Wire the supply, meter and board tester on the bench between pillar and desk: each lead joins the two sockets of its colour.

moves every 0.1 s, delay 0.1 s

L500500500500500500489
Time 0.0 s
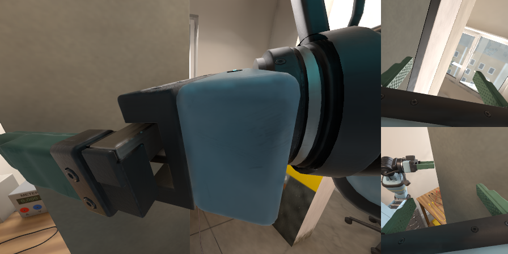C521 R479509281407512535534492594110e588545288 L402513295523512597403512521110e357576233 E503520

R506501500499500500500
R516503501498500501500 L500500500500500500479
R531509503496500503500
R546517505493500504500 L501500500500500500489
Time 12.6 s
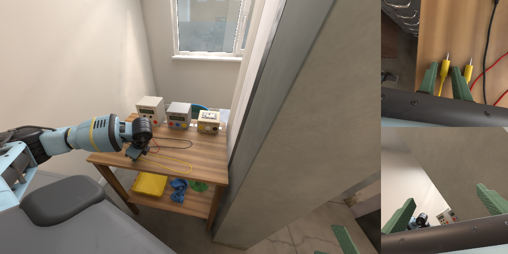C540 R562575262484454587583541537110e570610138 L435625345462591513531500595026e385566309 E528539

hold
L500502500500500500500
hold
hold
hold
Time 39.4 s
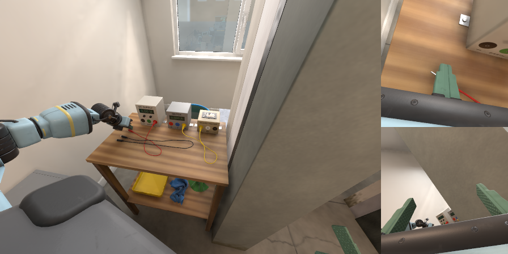C540 R562574262484454587583541537110e570610138 L410622400514584553598495482000e375556301 E528539

L500482504499492500507
L500488501498485500507
L500493499497479500500e506498507
L500497498497474500512e509499510
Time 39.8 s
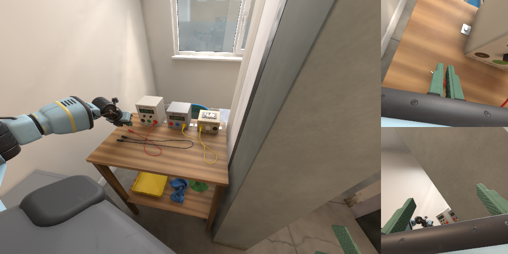C540 R562574262484454587583541537110e570610138 L410616400506585553600494498010e376555302 E528539

L500499497497471500500
L499500495497469501507
L500499494497468501500
L500499494496468500506
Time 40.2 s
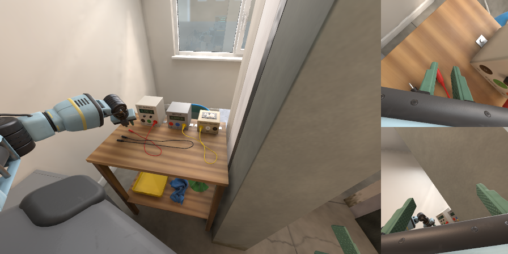C540 R562575262484454587583541537110e570610138 L410616398483587546591496541026e380556307 E528539

L500499495496471500500
L501499495497474500500
L501500495498479500500
L501500496498484500500
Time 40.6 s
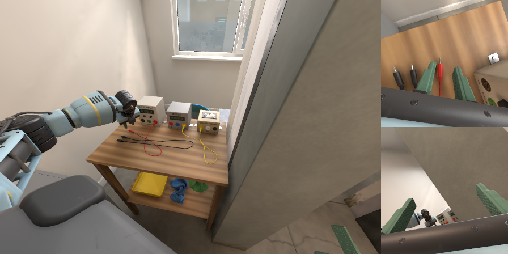C540 R562575262484454587583541537110e570610138 L410615396467589530566499575032e389559313 E528539

L501500497499488500500
L501500498500492500503
hold
hold
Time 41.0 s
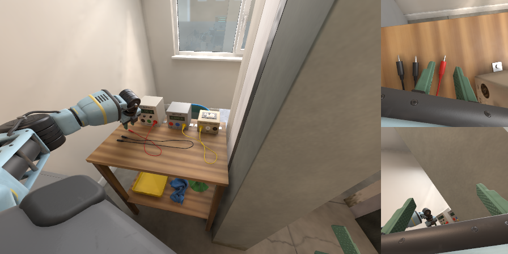C540 R562575262484454587583541537110e570610138 L410615395463590523553500585035e393560315 E528539

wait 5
L499500499
hold
hold
hold
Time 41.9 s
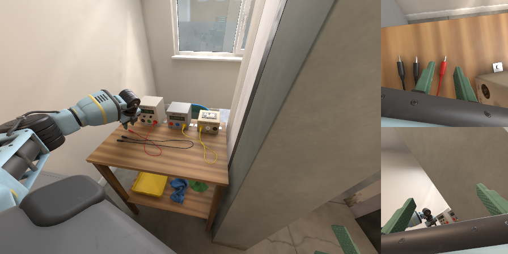C540 R562575262484454587583541537110e570610138 L410615395463590523553500585035e392560315 E528539

L501507500500500500492
L501513500
L501517500
L500517500
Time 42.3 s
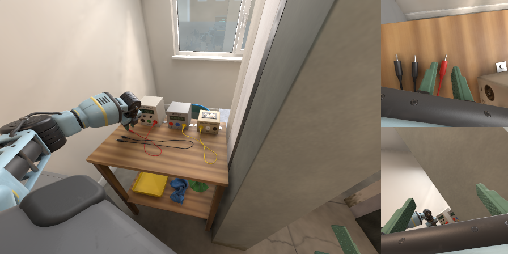C540 R562575262484454587583541537110e570610138 L410619395463590523553500585027e393561315 E528539

L500515500
L500510500
L500506500
hold
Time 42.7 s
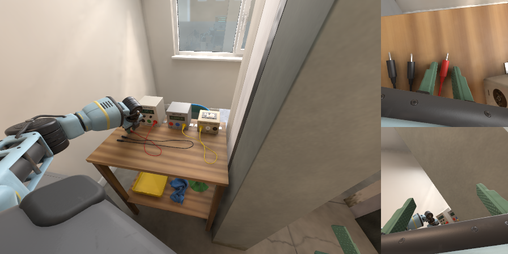C540 R562575262484454587583541537110e570610138 L410624395463590524553500585027e394563316 E528539

hold
L500503500499500500474
hold
hold
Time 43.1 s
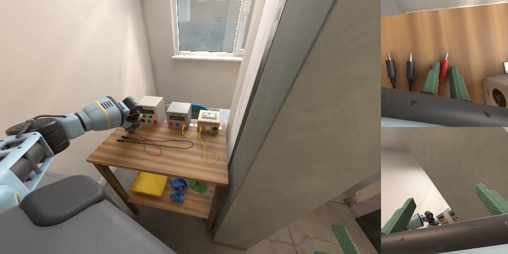C540 R562575262484454587583541537110e570610138 L411624395463590524553500585013e394563316 E528539

hold
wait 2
L500493496499502500500
L503483493499504500500
L511472492500509500500
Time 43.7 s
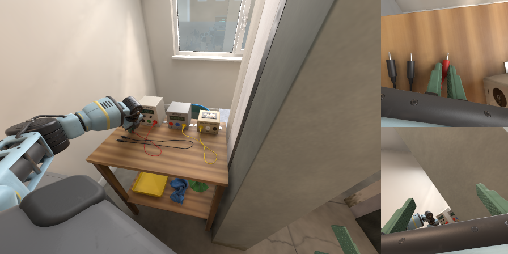C540 R562575262484454587583541537110e570610138 L411623394463590523554500584011e393562315 E528539

L521469491500514500500
L533477491500519499500
L545489492500525499500
L553496492500529500500
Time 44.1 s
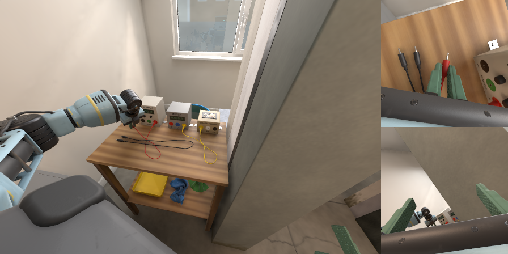C540 R562575262484454587583541537110e570610138 L420612390469590531570500571011e389558313 E528539

L558499491500532500500
L561499490500532499500e509500506
L559499490500531499500
L554500492500529499500
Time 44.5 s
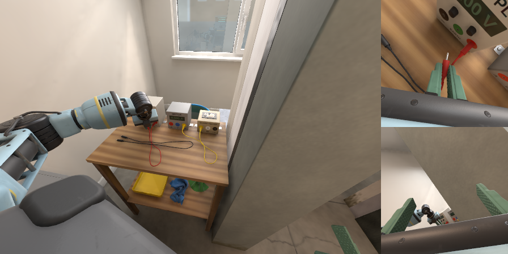C540 R562575262484454587583541537110e570610138 L445611386486590542595499532011e392559315 E528539

L547502494500526499500
L535506502500521499500
L524511510500516499500
L513512514500510500500
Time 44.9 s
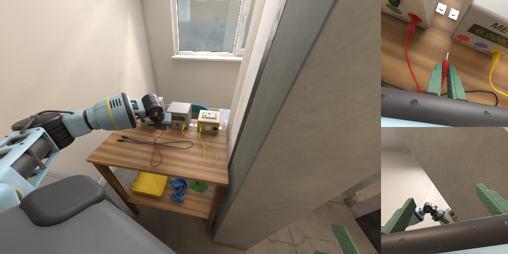C540 R562575262484454587583541537110e570610138 L465612384504590544600499493011e398561319 E528539

L506510513500506500500
L501506508
hold
hold
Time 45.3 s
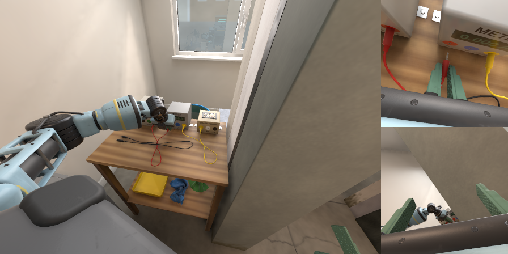C540 R562575262484454587583541537110e570610138 L469616389509590543598498482011e402563320 E528539

hold
L501499505
L502499509
L502499510
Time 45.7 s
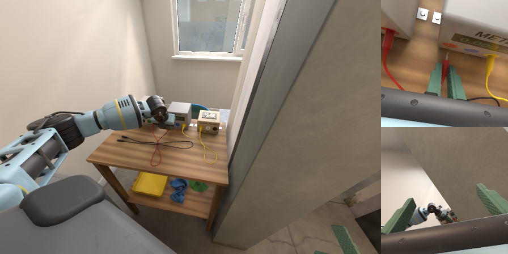C540 R562575262484454587583541537110e570610138 L469616391509590543598498482011e403563320 E528539

L502500509
L502499510
L502499512
L502499514
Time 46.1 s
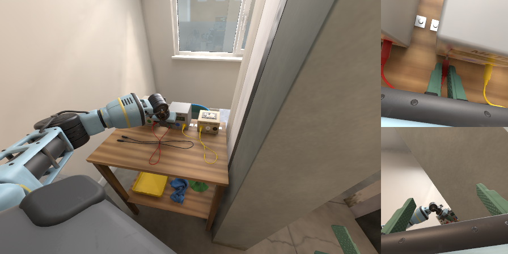C540 R562575262484454587583541537110e570610138 L470616395509590542598498482011e406563322 E528539

L502499514501500500500
L502499511
L501499510
hold
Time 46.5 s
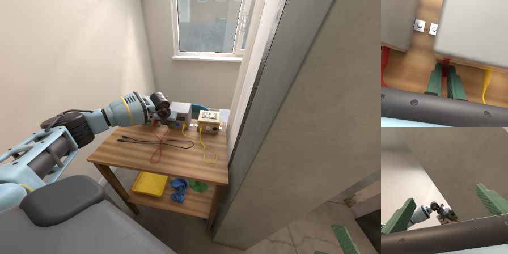C539 R562575262484454587583541537110e570610139 L470616398509591541598499482011e409563324 E528539

hold
L500499504
L500500500
L500500499
hold
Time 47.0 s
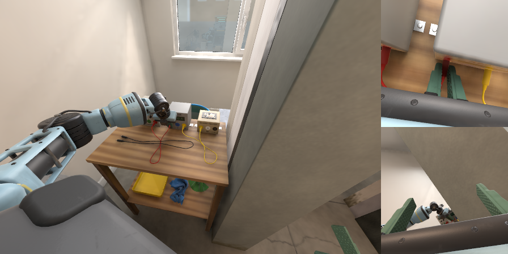C540 R562575262484454587583541537110e570610138 L470616397509590543598499482011e408563322 E528539

hold
L500499499500500500523
hold
hold
